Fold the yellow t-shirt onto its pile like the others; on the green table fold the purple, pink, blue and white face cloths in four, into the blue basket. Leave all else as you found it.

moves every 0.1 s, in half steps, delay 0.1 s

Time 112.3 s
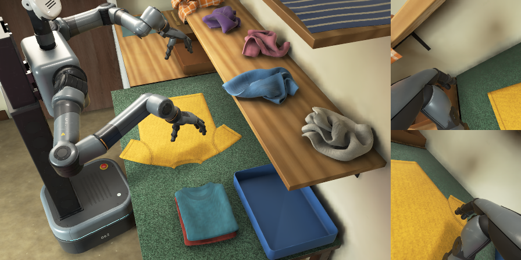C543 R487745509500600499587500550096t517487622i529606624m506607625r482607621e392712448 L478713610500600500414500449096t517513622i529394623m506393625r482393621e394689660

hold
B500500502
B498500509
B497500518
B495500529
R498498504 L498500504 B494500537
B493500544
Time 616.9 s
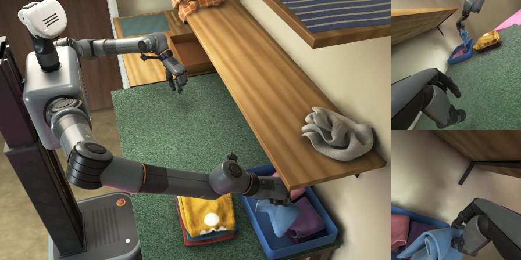C543 R558720411535593510594466491000t510533623i524551624m506545563r486543556e435656391 L476734571510597480427521565014t517474624i525433625m506456575r487460567e373714623

hold
hold
hold
hold
hold
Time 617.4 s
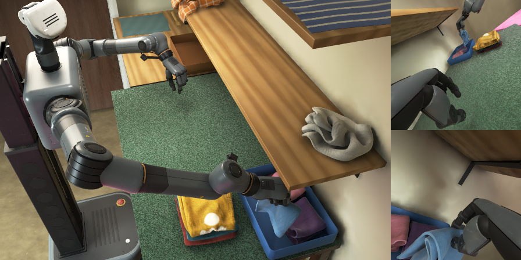C543 R558720411535593510594466491000t510533623i524551624m506545563r486543556e435656391 L476734571510597480427521565014t517474624i525433625m506456575r487460567e373714623

hold
hold
hold
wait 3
R500504500
R502512501499500502500
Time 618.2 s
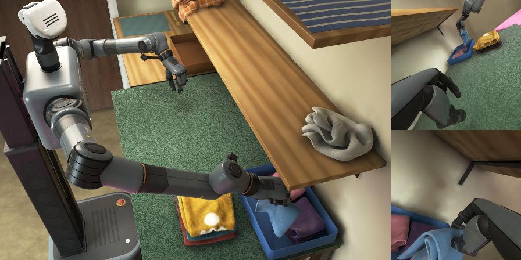C543 R558720411535593510594466491000t510533623i524551624m506545563r486543556e435656391 L476734571510597480427521565014t517474624i525433625m506456575r487460567e373714623

R506522502498500504500
R510526502498500504500
R516530504498500504500
R521530506498500504500
R527528509
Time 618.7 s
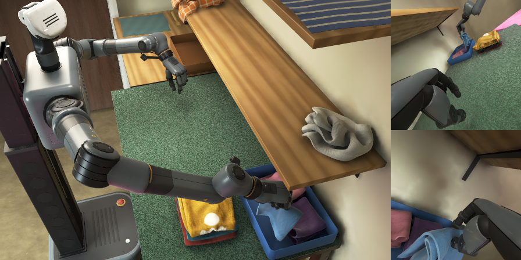C543 R560726411532594509595469492000t510533623i524551623m506545563r486543556e439657393 L476734571510597480427521565014t517474624i525433625m506456575r487460567e373714623

R532524511499500502500
R533524509
R533524509499500502500
R532524511
R532524511
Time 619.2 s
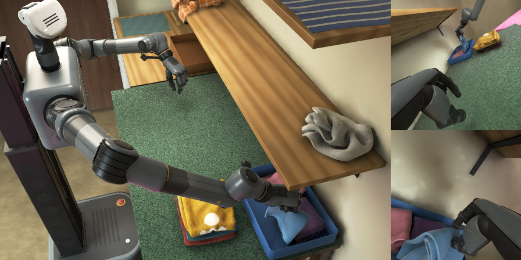C543 R568734414530595509595471492000t510533623i524551623m506545563r486543556e449661399 L476734571510597480427521565014t517474624i525433625m506456575r487460567e373714623

R530524510499502502500
R530524510
R532524511
R531526508499500502500
R531524508499502502500
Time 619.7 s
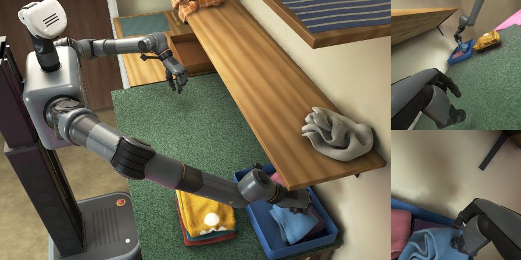C543 R577741417528595509596472492000t510533623i524551623m506545563r486543556e458667406 L476734571510597480427521565014t517474624i525433625m506456575r487460567e373714623

R530524510
R527524509
R523520507499502502500
R517512505
R513506505
